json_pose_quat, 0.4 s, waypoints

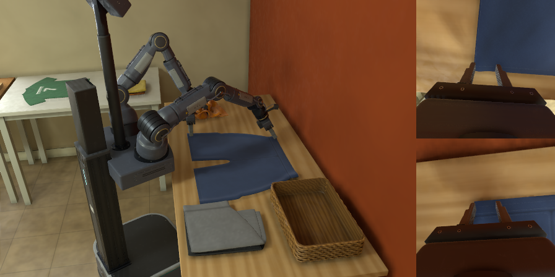R 757 -201 40, 45 -22 -87, -44 -90 0, 46. L 412 95 33, 0 1 -100, -44 -90 -1, 46. Base. Camera -542 -1582 1111, 46 73 -50, 84 -55 -3
{"right": {"position": [0.757, -0.201, 0.040], "rotation": [0.056, 0.942, -0.216, 0.252], "gripper": 0.046}, "left": {"position": [0.412, 0.095, 0.033], "rotation": [0.003, -0.974, 0.224, 0.001], "gripper": 0.046}, "base": [0.000, 0.000, 0.000]}

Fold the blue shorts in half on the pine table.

{"right": {"position": [0.761, -0.203, 0.016], "rotation": [0.056, 0.941, -0.216, 0.253]}, "left": {"position": [0.412, 0.095, 0.011], "rotation": [0.003, -0.975, 0.224, -0.001]}}
